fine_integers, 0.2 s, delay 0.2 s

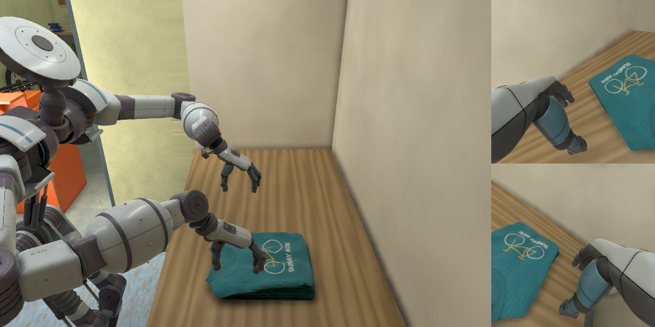R 699 -241 219, 1 1 -100, 99 12 1, 91, tips 21 3 153, 30 114 155, 5 114 154. L 654 178 215, 0 0 -100, -99 -11 0, 90, tips 21 -3 153, 30 -114 155, 5 -113 155. Base. Camera 825 -1038 994, -10 87 -48, 99 11 -1
69850,-24133,21947,20866,23444,196,9084,2139,254,15335,3012,11373,15505,532,11384,15440,65434,17766,21476,-23365,20983,57,9026,2101,-268,15328,3026,-11357,15495,550,-11310,15465,0,0,0

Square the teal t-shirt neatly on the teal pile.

67181,-27255,23527,20892,23462,145,10175,2133,-286,15333,3015,11905,15508,579,11921,15441,62123,20689,23003,-23386,20997,124,10105,2095,283,15326,3027,-11751,15495,546,-11849,15465,-2,0,2
